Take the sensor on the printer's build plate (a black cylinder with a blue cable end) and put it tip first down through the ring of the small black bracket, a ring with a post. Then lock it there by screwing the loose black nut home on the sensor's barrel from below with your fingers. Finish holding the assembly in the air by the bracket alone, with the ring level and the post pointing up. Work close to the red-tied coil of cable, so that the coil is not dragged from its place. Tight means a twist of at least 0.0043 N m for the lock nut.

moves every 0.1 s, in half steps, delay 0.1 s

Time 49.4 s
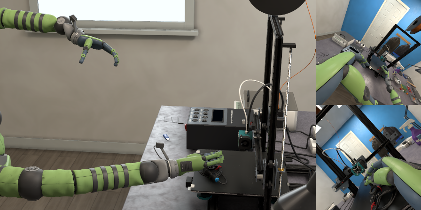C521 R543711659566514573574475438000t518553645i524570645m507566644e396707609 L439646737523548415406486467118t515527641i523390644m506390644e307618790

R499524498
R497520500
R497516500
R497512500
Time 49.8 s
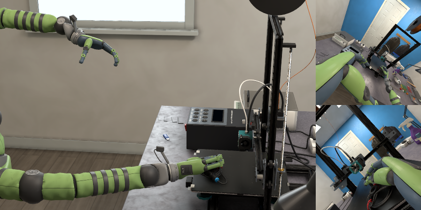C521 R543715659566514573574475438000t518553645i524570645m507566644e396711609 L439646737523548415406486467118t515527641i523390644m506390644e307618790

hold
hold
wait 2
R497500500
hold
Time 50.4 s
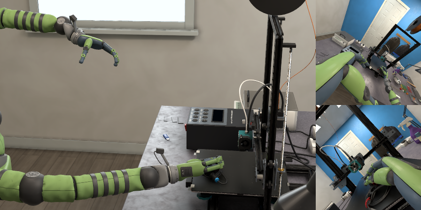C521 R543716659566514573574475438000t518553645i524570645m507566644e396712609 L439646737523548415406486467118t515527641i523390644m506390644e307618790

R497502500
hold
hold
hold
Rt498493501i500508500m500506500
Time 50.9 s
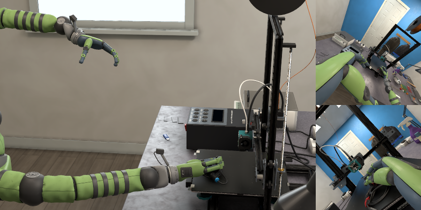C521 R543716659566514573574475438000t519553645i524570645m507566644e396712609 L439646737523548415406486467118t515527641i523390644m506390644e307618790

Rt497489501i499510501m500507500
Rt496485501i497511501m499507500
Rt499494500i499509500m499508500
Rt501501500i500506499m499507500
